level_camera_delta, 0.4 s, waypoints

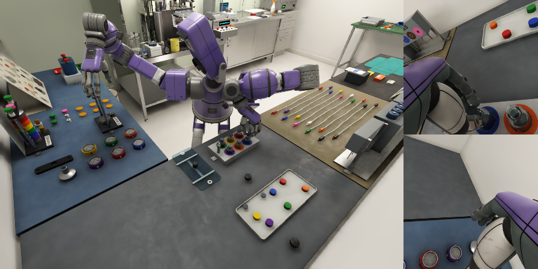R -370 365 710, 0 100 0, -7 0 -100, 96, tips 15 -12 123, 21 106 124, 4 106 125, -13 107 122. L 219 593 718, 0 100 0, -90 0 43, 12, tips 15 -34 124, 24 -60 125, 6 -60 125, -10 -43 56. Base. Camera 672, 1 64 77, 100 -1 0

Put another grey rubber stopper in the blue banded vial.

R500500500 L500505500500500500488t500494498i500502499m500505499r500500499 B500500500
